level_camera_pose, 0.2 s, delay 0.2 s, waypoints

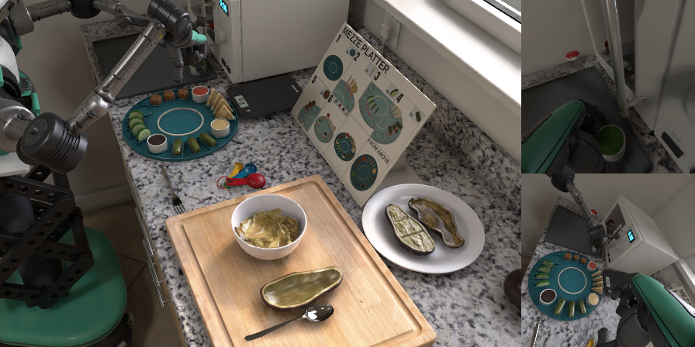R -178 683 1087, 0 100 0, 12 0 99, 29, tips 16 16 107, 16 78 108, 6 43 75, -10 41 66, -21 39 59. L -205 941 1551, 40 91 12, 32 -1 -95, 42, tips 15 -7 125, 15 -85 126, 7 -43 74, -10 -41 66, -22 -39 59. Base. Camera 973, 0 67 74, 100 0 0
R455671522500600500512500599029t500500500i500500500m500500500r500500500l500500500 L449735638540591512532499405042t500500500i500500500m500500500r500500500l500500500 B500500500

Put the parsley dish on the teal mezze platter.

Rt500501500r500500499 L449736638540591513532499405035t500496500i500507500r500500499
